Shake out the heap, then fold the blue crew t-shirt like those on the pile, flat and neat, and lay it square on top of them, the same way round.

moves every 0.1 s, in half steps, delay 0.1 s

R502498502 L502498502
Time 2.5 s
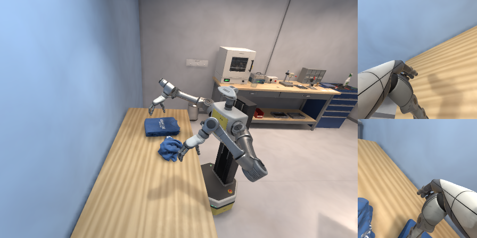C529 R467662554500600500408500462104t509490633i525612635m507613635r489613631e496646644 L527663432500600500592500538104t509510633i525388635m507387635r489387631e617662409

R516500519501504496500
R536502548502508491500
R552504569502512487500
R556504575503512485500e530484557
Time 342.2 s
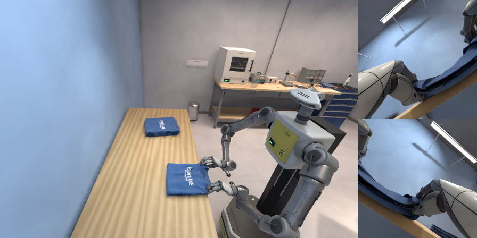C529 R564732478409542494458409497009t518549635i525576636m506572636r489571632e629700561 L567732426410542493542591503004t516464635i526445636m508443636r489447633e641701352

Ri500493499m500494499r500494499 Lt505462483
Ri500492499m500493499r500494500 Lt505462483
Ri500493499m500493499 Lt505462483
Rt500502499i499494500r500495500 Lt505462483
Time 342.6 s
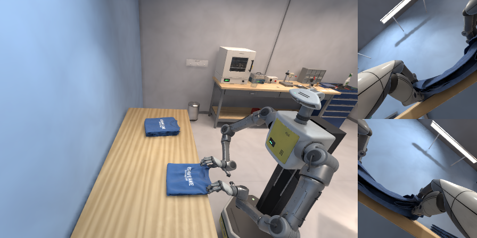C529 R564732478409542494458409497005t518546636i525569636m506567636r489564631e629700561 L567732426410542493542591503004t516464635i526445636m508443636r489447633e641701352

Ri499493500m500493499r500494500 Lt505462483
Ri499493499m500493499r500494500 Lt505462483
Ri500491499m500493499r500494500 Lt505462483
Ri500491499m500492499r500494499 Lt505462483
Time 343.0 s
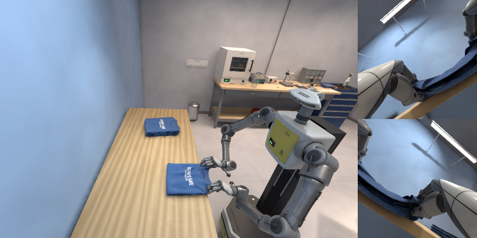C529 R564732478409542494458409497004t517543636i525564636m506562637r489558632e629700561 L567732426410542493542591503004t516464635i526445636m508443636r489447633e641701352

Ri500491499m500492498r500494499 Lt505462483
Rt501509498i499495498m500496498r500497499 Lt505462483
Rt503521494i498490496m500494496r500498500 Lt505462483
Rt504534488i496484493m499490495 Lt505462483
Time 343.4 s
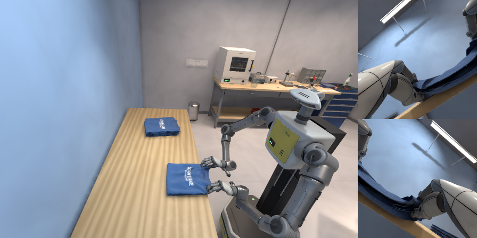C529 R564732478409542494458409497004t517540637i526560637m507560637r489553632e629700561 L567732426410542493542591503004t516464635i526445636m508443636r489447633e641701352

R500490500500500498500t506542481i495478490m499486493 L502492500500502498500t505462483
R500480500501498494500t505540481e487486509 L500480500501502496500t505462483
R498472500500498492500t505540482 L498472500501500494500t505462483
R498472500501500494500t505539482 L498470500500500492500t505462483
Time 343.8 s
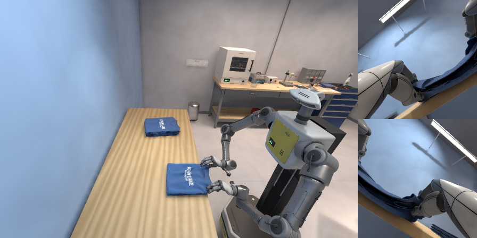C529 R564730478411545494455411497001t517544636i526561637m507561637r489554632e627698563 L567730426410544494544590503004t516464635i526445636m508443636r489447633e641699350

R498472500501500494500t505539482 L498472500500500492500t505462483
R498472500500500492500t505539482 L498472500500500492500t505462483
R496468499500500492500t505539482 L496468499500500492500t505462483e488484490
R492464500500500490500t505539482 L492464500500500490500t505462483e486480489
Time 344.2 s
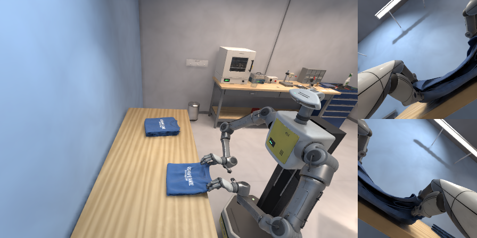C529 R563725478413549494451413496001t517544636i526561637m507561637r489554632e626696564 L566725426413549494549587503004t516464635i526445636m508443636r489447633e640698348

R489460498502500487500t505539482 L490462500500500490500t505462483e486478489
R490460500502500487500t505539482 L489460498502500487500t505462483e486480491
R490460500502500487500t505539482 L489460498502500487500t505462483e486480489
R490460500500500490500t505539482 L490460500500500488500t505462483e486480491
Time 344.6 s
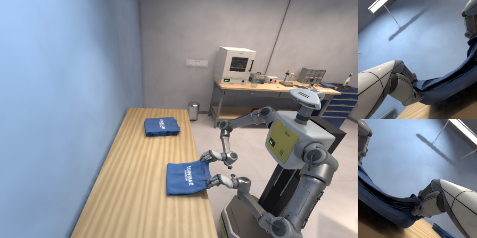C529 R561718478418557494444418496001t517544636i526561637m507561637r489553632e624692567 L564718426417556495556583504004t516464635i526445636m508443636r489447633e637693346

R494468499500500492500t505539482 L494468499500500492500t505462483e489484494
Rt505539482 Lt505462483
Rt505539482 Lt505462483
Rt505539482 Lt505462483
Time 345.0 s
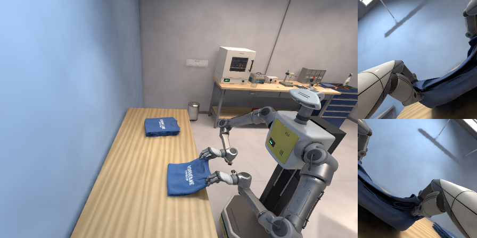C529 R559713478421562494439421495001t517544636i526561637m507561637r489553632e622689568 L563712426421561495561579504004t516464635i526445636m508443636r489447633e635690344

R502498500t505539482 Lt505462483
Rt505539482 Lt505462483
Rt505539482 Lt505462483
Rt505539482 Lt505462483
R498492500500500498500t505539482 L498492500500500498500t505462483
R490474500500500492500t505539482 L490474500500500492500t505462483
R484460499502500487500t505539482e478474502 L484460499500500488500t505462483
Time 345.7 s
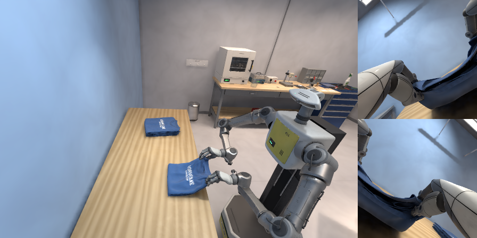C529 R558711478423563495437423496001t517544636i526561637m507561637r489553632e621688568 L562711426423563495563578504004t516464635i526445636m508443636r489447633e635690344

R481454498501500485500t505539482e472468501 L482454500501500485500t505462483
R481454498501500485500t505539482e473470499 L481454498501500485500t505462483
R482454500501500485500t505539482e475470499 L481452498501500485500t505461483
R482454500501502485500t505539482e475470499 L481452498499500486500t505461483
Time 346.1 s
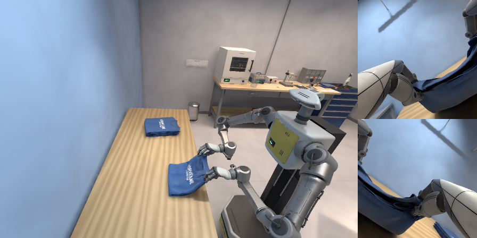C529 R554702477430571495429430495001t517544636i526561637m507561637r489553632e616682569 L557702425430571496571570505004t516464635i526445636m508443636r489447632e630684343

R482454500501502485500t505539482e473468497 L482454500499500486500t505461483
R479452498502500487500t505539482e473466497 L479454498501500485500t505461483
R473452497501500485500t505539482e471462498 L475452499501500485500t505461483
R469450498501500485500t505539482e471460496 L469450498501500485500t505461483
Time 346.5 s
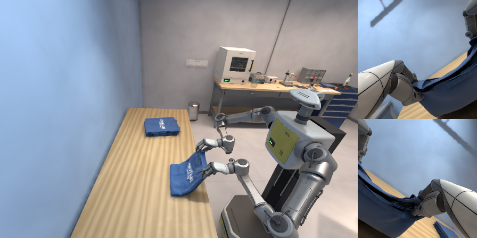C529 R549693477438578496422438495001t517544636i526561637m507561637r489553632e610675568 L553693425438578496578562505004t516464635i526446636m508443636r489447632e624677343

R467450498501500485500t505539482e470458494 L467450498501500485500t505461483
R469450498501500485500t505539482e470456494 L467450496501500484500t505461483
R469450498501500485500t505539482e470452492 L469450498501500484500t505461483
R469450498501500485500t505539482 L469450498501500485500t505461483
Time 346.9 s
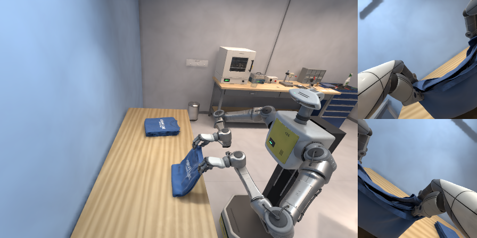C529 R542684477447585497416447494001t517544636i526561637m507561637r489553632e604666567 L546684425447585497585553506004t516464635i526446636m508443636r489447632e618668343

R469450498501500484500t505539482 L469450498501500485500t505461483
R467452498501500484500t505539482 L467450498499500486500t505461483
R465454497501500485500t505539482 L465454497499500486500t505461483
R463456497501500485500t505539482 L463456497501500485500t505461483e474454511
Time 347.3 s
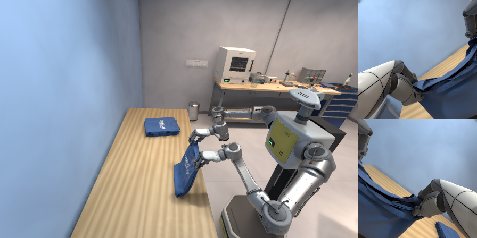C529 R535675476457590498410457494001t517544636i526561637m507561637r489553632e599657564 L539675424457590497590543506004t516464635i526446636m508443636r489447632e612659345

R463454497499500486500t505539482 L463456497501500485500t505461483e474450511
R461454498499500486500t505539482 L463456497501500485500t505461483
R461456498501500485500t505539482e478452480 L463456497501500484500t505461483
R463458497501500485500t505539482e477450476 L463456497501500484500t505461483
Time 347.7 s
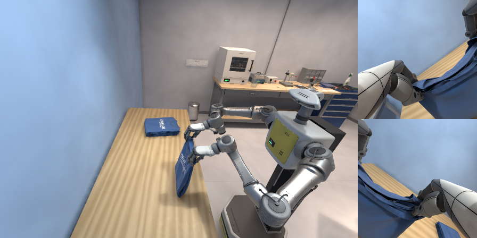C529 R527666475468595498406468493001t517544636i526561637m507561637r489553632e594648561 L530667424468595497594533506004t516464636i526446636m508444636r489447632e607649348

R463456497501500485500t505539482 L461454498501500485500t505461483
R463456499501500485500t505539482 L463456497502500487500t505461483
R465454499500500488500t505539482 L467454498502500487500t505461483
R469454498500500488500t505539482 L469454498502500487500t505461483
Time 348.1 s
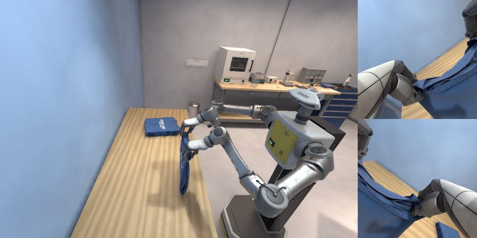C529 R519658475478598499403478493001t517544636i526560637m507561637r489553632e591639556 L523658423478598498597522506004t516464636i526446636m508444636r489447632e603641352

R469454498500500490500t505539482 L469454498502500489500t505461483
R469454498502500489500t505539482 L469454498500500490500t505461483
R469456498502500489500t505539482 L469454498500500490500t505461483
R469454498500500490500t505540482 L469454496500500490500t505461483
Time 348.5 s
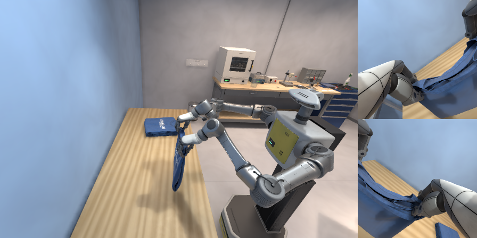C529 R512649474487599499401487493001t517544636i526560637m507561637r489553632e588631550 L516649423486599499599514506004t516464636i526446636m507444636r489447632e599633358

R467454498500500490500t505540482 L469456498502500489500t505461483
R473460497500500492500t505540482 L473462499500500492500t505461483
R485476499501502496500t505540481 L487476498501500496500t505461483
Rt505539481 Lt505461483
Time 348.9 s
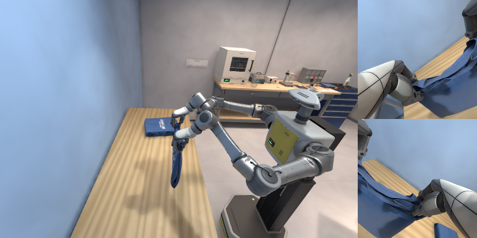C529 R506642474493600500400493493001t517544636i526561637m507561637r489553632e585625544 L510642423493600500600507506004t516464636i526446636m507444635r489447632e596627363

Rt505539481 L504496499t505461483
Rt505539482 Lt505461483
R504498501t505540482 Lt505461483
Rt505540482 Lt505461483
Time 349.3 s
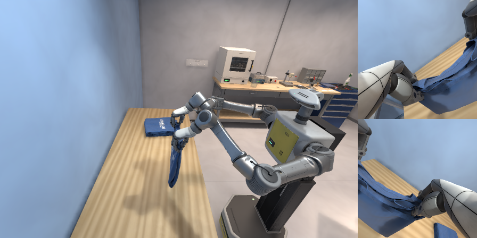C529 R507642474493600500400493494001t517544636i526560636m507561637r489553632e585625544 L510642422493600500600507506004t516464636i526446636m507444635r489447632e597627363

Rt505540482 Lt505461483
Rt505540481 Lt505461483
Rt505540481 Lt505461483
Rt505540481 Lt505461483
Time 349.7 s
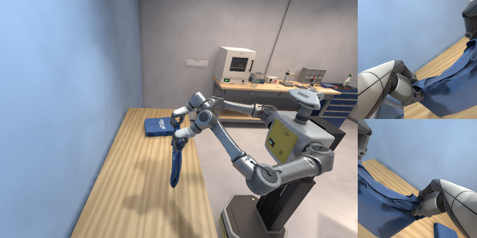C529 R507642474493600500400493494001t517544636i526561637m507561637r489553632e586625544 L510642422493600500600507506004t516464636i526446636m507444635r489447632e597627363

Rt505539482 Lt505461483
Rt505539482 Lt505461483
Rt505539482 Lt505461483
Rt505539482 Lt505461483
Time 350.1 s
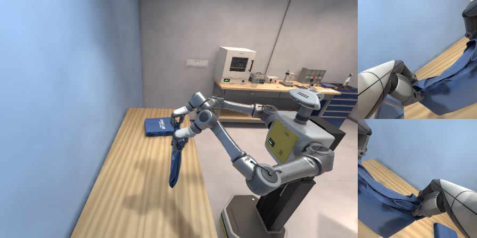C529 R507642474493600500400493494001t517544636i526560637m507561637r489553632e586625544 L510642422493600500600507506004t516464636i526446636m507444635r489447632e597627363

Rt505539482 Lt505461483
Rt505539482 Lt505461483 B501497500
Rt505539482 Lt505461483 B502491501
Rt505539482 Lt505461483 B503485502
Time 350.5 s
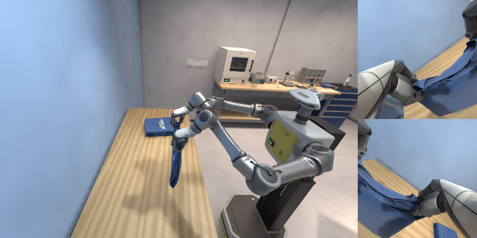C529 R507642474493600500400493494001t517544636i526560637m507561637r489553632e585625545 L510642423493600500600507506004t516464636i526446636m507444635r489447632e596627363

Rt505539482 Lt505461483 B504479502
Rt505539482 Lt505461483 B505474502
Rt505539482 Lt505461483 B507468503
Rt505539482 Lt505461483 B508462504
